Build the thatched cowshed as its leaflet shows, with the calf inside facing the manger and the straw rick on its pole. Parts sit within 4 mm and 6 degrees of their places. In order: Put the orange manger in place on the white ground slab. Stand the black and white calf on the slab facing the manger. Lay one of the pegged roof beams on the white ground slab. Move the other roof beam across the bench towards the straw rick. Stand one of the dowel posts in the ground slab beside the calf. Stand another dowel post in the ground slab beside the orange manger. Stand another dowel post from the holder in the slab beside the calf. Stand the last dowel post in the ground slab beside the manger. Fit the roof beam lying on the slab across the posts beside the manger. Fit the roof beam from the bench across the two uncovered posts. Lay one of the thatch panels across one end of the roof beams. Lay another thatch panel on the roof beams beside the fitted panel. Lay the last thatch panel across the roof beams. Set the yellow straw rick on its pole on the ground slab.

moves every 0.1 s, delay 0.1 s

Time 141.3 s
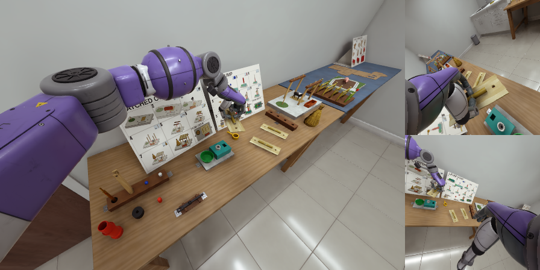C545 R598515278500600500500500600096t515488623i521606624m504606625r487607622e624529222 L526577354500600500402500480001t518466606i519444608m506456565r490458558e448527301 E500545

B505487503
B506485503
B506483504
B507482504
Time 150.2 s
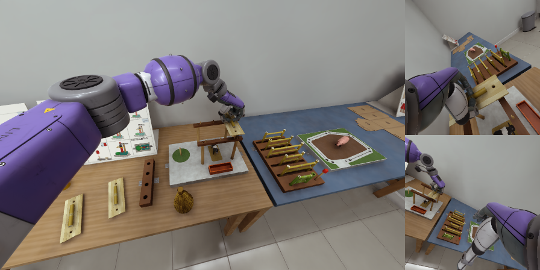C545 R598515278500600500500500600096t515488623i521606624m504606625r487607622e624529222 L526583355501600500403501477001t518466606i519444608m506456565r490458558e449530301 E500545

L500510501
L500508500
L500509500
L500508500
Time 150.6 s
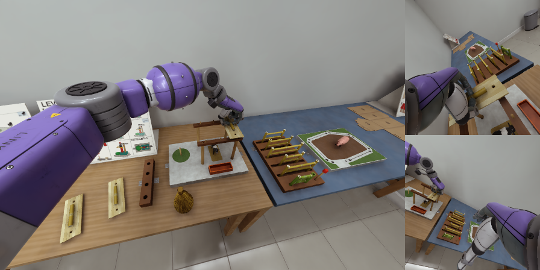C545 R598515278500600500500500600096t515488623i521606624m504606625r487607622e624529222 L526587355502600501403502476001t518466606i519444608m506456565r490458558e449533301 E500545

L501508500
hold
L500502500
hold
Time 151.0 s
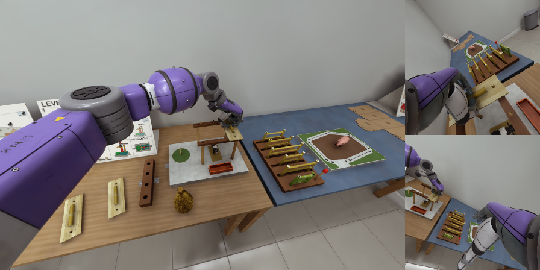C545 R598515278500600500500500600096t515488623i521606624m504606625r487607622e624529222 L526590355502600501403502476000t518466606i519444608m506456565r490458558e449535301 E500545

hold
Lt500498499m500499499r500499499
Lt500499500i500502500m500499500r500499500
Lt500501500i500499500m500501500r500501500
Lm500501501r500501501
Lt500502500i500498500
Lt500503501i500498500
Lt500505500i499495500
Lt500506501i499491500m500500504r500501504
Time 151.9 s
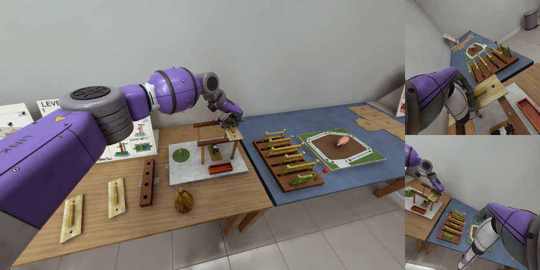C545 R598515278500600500500500600096t515488623i521606624m504606625r487607622e624529222 L526590355502600501403502476004t518468606i519442608m506457565r490459558e449535301 E500545

Lt500505501i499494500m500500506r500501505
Lt500502500m500500506r500501506
L500499500t500501500m500500505
L500492500
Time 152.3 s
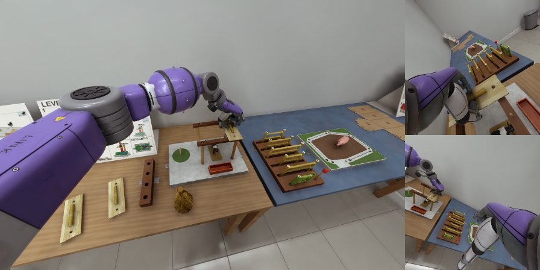C545 R598515278500600500500500600096t515488623i521606624m504606625r487607622e624529222 L526590355502600501403502476013t517473606i518434608m506457571r490460563e449535301 E500545

L499482500500499500500r500500501
L486480498500498500500t500498500r500500501e481485500
L470486494500498500500e464486498
L456496492500498500500e453493495
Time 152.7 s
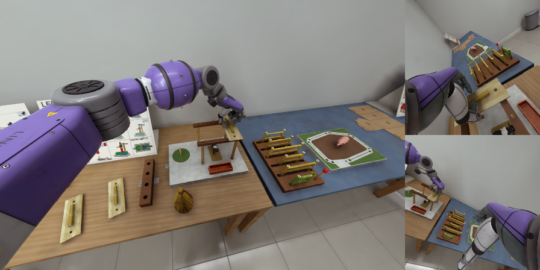C545 R598515278500600500500500600096t515488623i521606624m504606625r487607622e624529222 L525585355502600501403502475013t518473606i518434608m506457574r490460565e446531301 E500545

L449505490499497500500e449499491
L447511490499497500500e450503487
L445512490499498500500e451504484
L446512490499498500500
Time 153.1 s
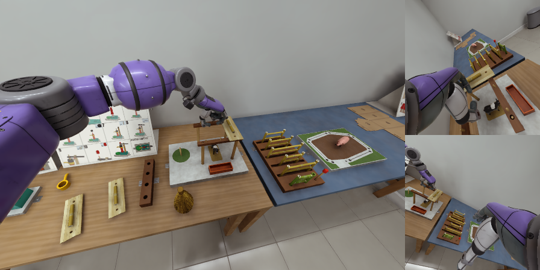C545 R598515278500600500500500600096t515488623i521606624m504606625r487607622e624529222 L505585351502600501404502471011t518472606i518434608m506457574r490460566e426530297 E500545

L446512490499498500500
L448511490499497500500
L446512489499497501500e462503475
L447512487e465502474
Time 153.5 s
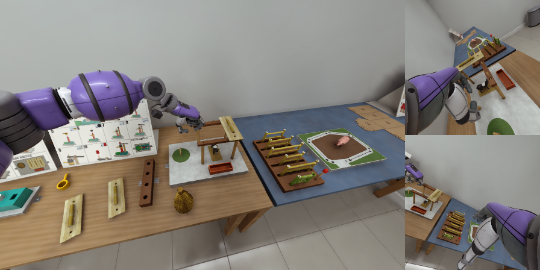C545 R598515278500600500500500600096t515488623i521606624m504606625r487607622e624529222 L483590347502600501405502468011t518472606i518434608m506457574r490460566e408532289 E500545

L448511486500498500500e467502473
L448512484500497500500
L448512482499497501500
L449512480499497501500
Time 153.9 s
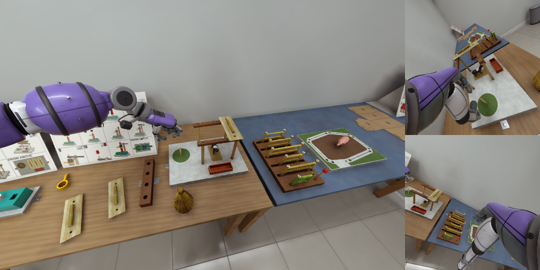C545 R598515278500600500500500600096t515488623i521606624m504606625r487607622e624529222 L462595341502600501407502464011t518472606i518434608m506457574r490460566e394533277 E500545

L451512478
L451512475500498500500
L453512473499497500500e478497463
L454512471499497500500
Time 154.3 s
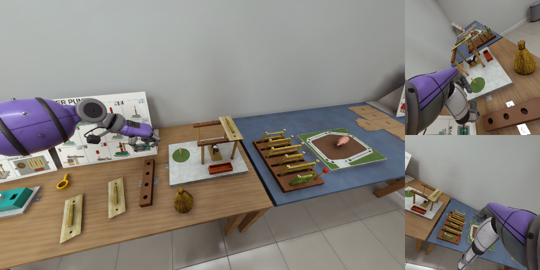C545 R598515278500600500500500600096t515488623i521606624m504606625r487607622e624529222 L444599333501600501408501462011t518472606i518434608m506457574r490460566e383535262 E500545

L456511470499497500500
L457512468
L457512466500498501500
L459512464500497501500
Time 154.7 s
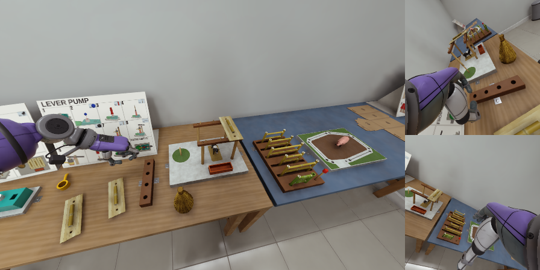C545 R598515278500600500500500600096t515488623i521606624m504606625r487607622e624529222 L425604321501600500409501458011t518472606i518434608m506457574r490460566e375533246 E500545

L460511464500497500500
L459512463499497500500
L459512464499498500500
L459512464499498500500
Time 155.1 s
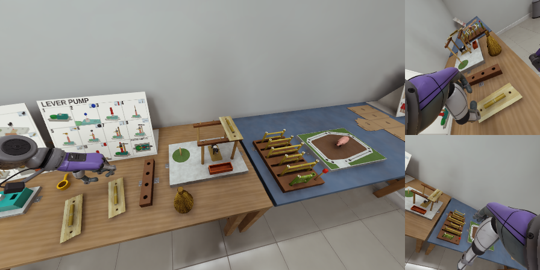C545 R598515278500600500500500600096t515488623i521606624m504606625r487607622e624529222 L406609305501600501411501454011t518472606i518434608m506457574r490460566e372530231 E500545

L459511464500498500500
L461511465500497500500
L464511467e500495479
L474513476499498501500e500501488
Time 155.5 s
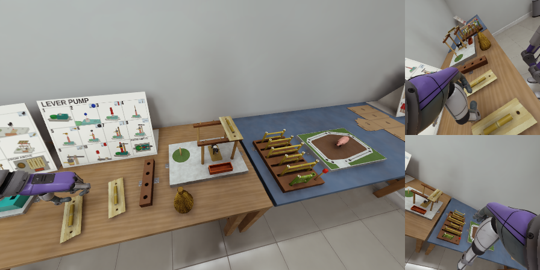C545 R598515278500600500500500600096t515488623i521606624m504606625r487607622e624529222 L392613292501600500412501452011t518472606i518434608m506457574r490460566e371526220 E500545

L485514487e500502497
L494511495
L498505499
hold
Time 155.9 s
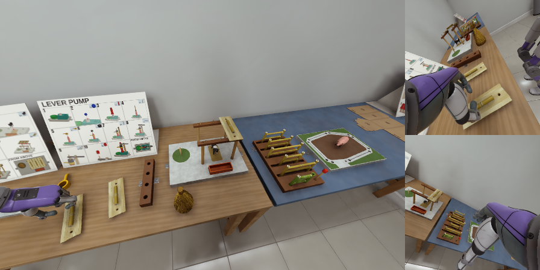C545 R598515278500600500500500600096t515488623i521606624m504606625r487607622e624529222 L382619283500600500414500449011t518472606i518434608m506457574r490460566e372527217 E500545

hold
L500507500
L500515500
L501522500
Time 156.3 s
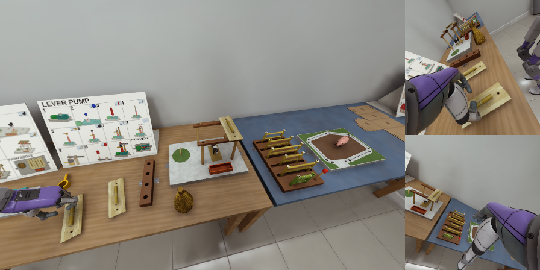C545 R598515278500600500500500600096t515488623i521606624m504606625r487607622e624529222 L382621283500600500414500449011t518472606i518434608m506457574r490460566e371527218 E500545

L501524500
L500521499501499500500
L500516499
L500509500
